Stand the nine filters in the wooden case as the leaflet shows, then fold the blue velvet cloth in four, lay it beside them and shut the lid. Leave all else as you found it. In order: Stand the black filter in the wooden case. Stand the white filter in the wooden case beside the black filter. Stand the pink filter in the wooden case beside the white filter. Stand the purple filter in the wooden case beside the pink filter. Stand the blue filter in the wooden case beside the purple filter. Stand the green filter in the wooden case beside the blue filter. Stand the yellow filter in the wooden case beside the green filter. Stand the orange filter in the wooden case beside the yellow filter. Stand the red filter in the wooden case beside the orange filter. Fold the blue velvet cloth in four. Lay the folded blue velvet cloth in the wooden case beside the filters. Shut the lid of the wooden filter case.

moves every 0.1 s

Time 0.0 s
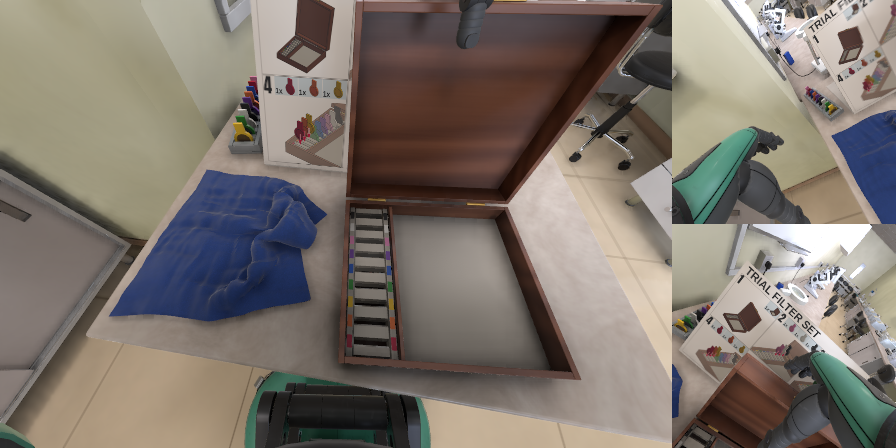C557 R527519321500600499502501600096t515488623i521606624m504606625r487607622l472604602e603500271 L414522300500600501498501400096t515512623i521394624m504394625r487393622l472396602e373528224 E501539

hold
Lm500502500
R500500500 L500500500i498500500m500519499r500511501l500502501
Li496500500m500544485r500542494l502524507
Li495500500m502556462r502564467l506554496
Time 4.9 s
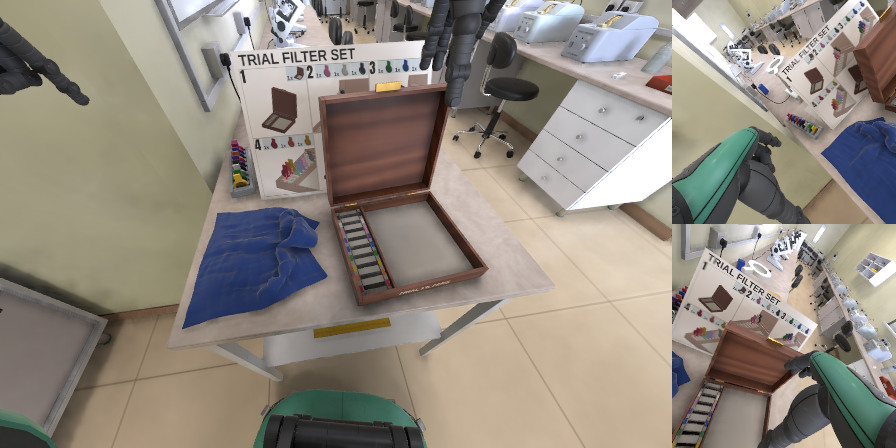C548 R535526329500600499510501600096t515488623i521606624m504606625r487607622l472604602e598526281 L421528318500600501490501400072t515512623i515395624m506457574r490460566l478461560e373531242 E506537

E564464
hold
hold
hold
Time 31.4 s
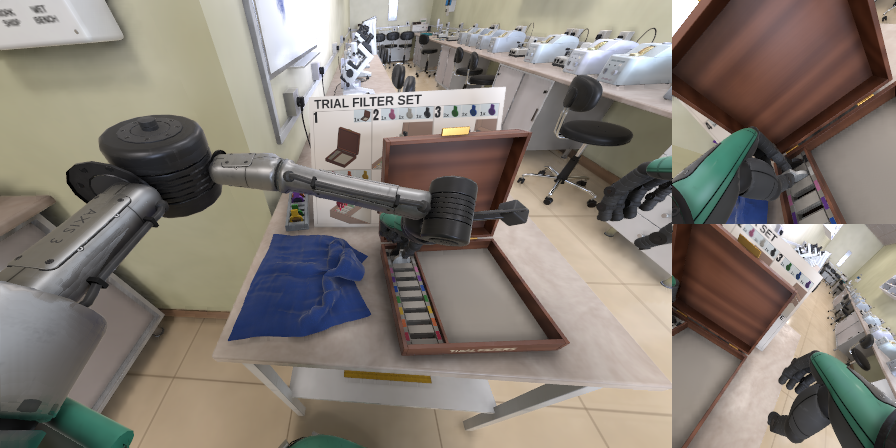C542 R602564312500600500504500600040t515519624i521574625m504574625r488575622l472577609e626539210 L531591331498600503506503400000t515461625i516444626m507456569r490459561l478460555e450531314 E517531

Lt500501500i500499500
Lt500502500i500499500
Lt500503500i500498500
Lt501503500i500497500
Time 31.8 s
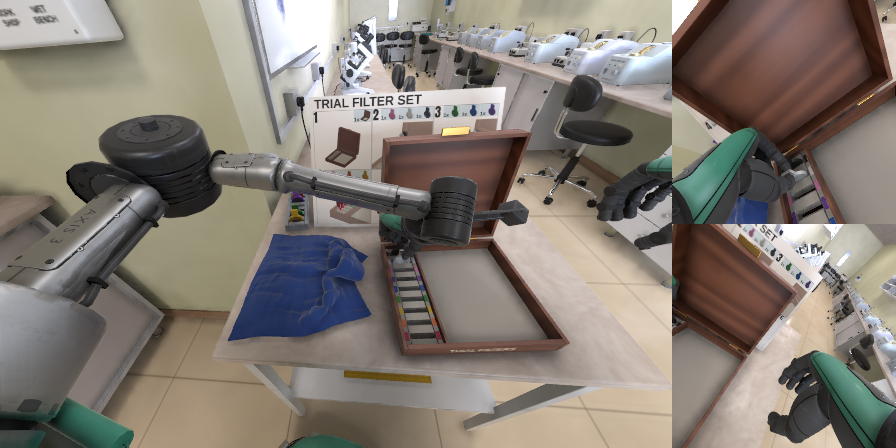C542 R602564312500600500504500600040t515519624i521574625m504574625r488575622l472577609e626539210 L531591331498600503506503400000t515463625i516443626m507456569r490459561l478460555e450531314 E517531

Lt500504500i499496500
Li499498500m500500502r500500502l500500502
Lt500501500i500499500r500501503l501501502
Lm500500502l501501502
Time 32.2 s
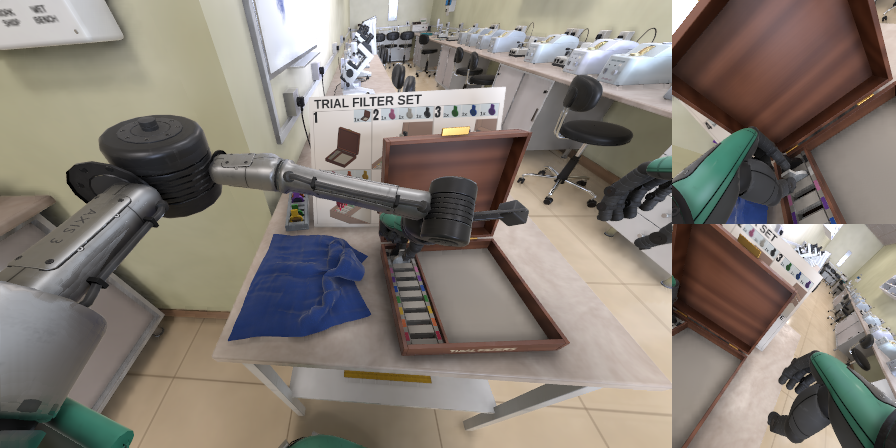C542 R602564312500600500504500600040t515519624i521574625m504574625r488575622l472577609e626539210 L531591331498600503506503400003t515466625i516440626m507456570r490459563l479461557e450531314 E517531

L500495500m500500502r500501503l500500502
L500486500m500500502l500500502e499491499
L495479499i500501500m500500502r500500502e492487499
L485475499500501499500m500500502e483486498
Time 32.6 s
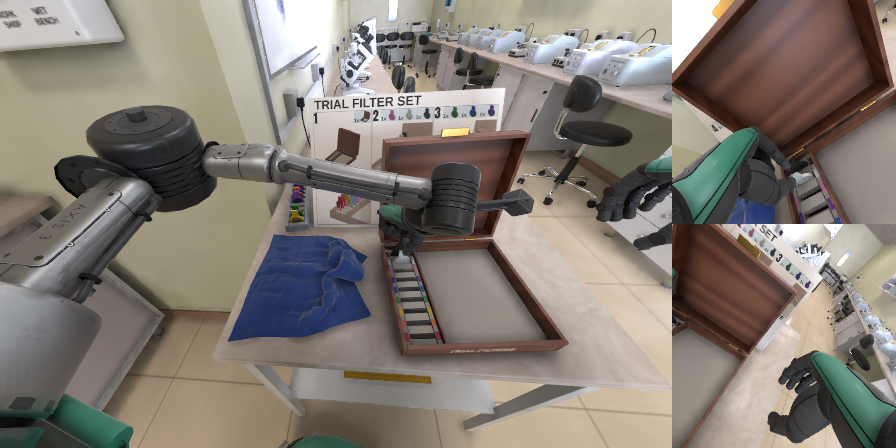C542 R602564312500600500504500600040t515519624i521574625m504574625r488575622l472577609e626539210 L530585330498600503506503400003t515466625i516441626m507456573r490460566l479461559e449528314 E517531

L470481500
L455489504500502499500
L445498510500502499500
L443500519501502499500e437503486
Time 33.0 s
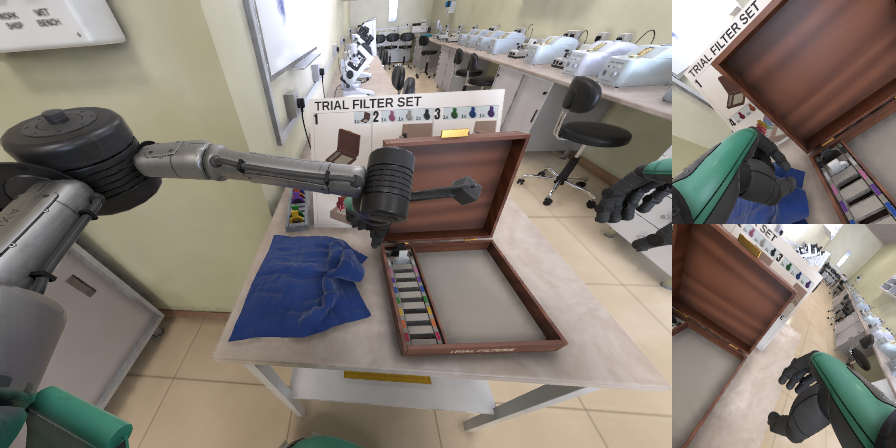C541 R602564312500600500504500600040t515519624i521574625m504574625r488575622l472577609e626539210 L512582333500600504504504400002t515466625i516441626m507456574r490460566l479461559e431527312 E517531

L446500527501502499500e441502481
L449500533501502499500e448504478
L452499537e455505477
L455501540500501499500e462507478
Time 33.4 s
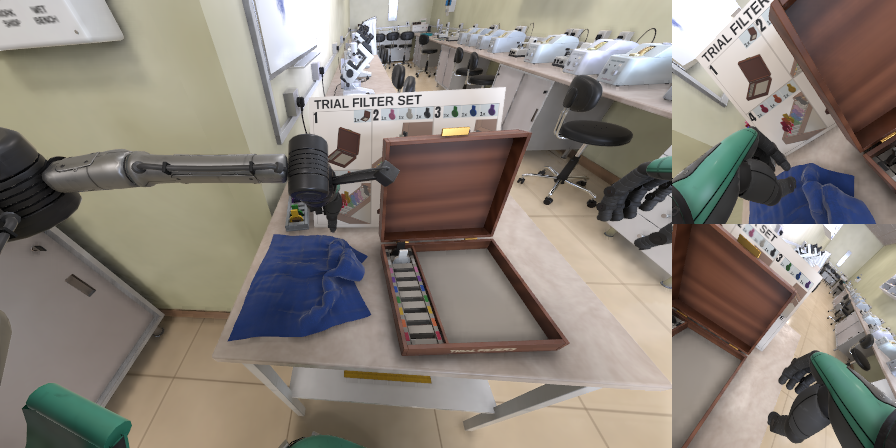C542 R602564312500600500504500600040t515519624i521574625m504574625r488575622l472577609e626539210 L492581346501600505502505400002t515466625i516441626m507456574r490460566l479461559e410528304 E517531

L458500544500502499500e472504481
L461501547
L465500550501501499500
L469500551501501499500
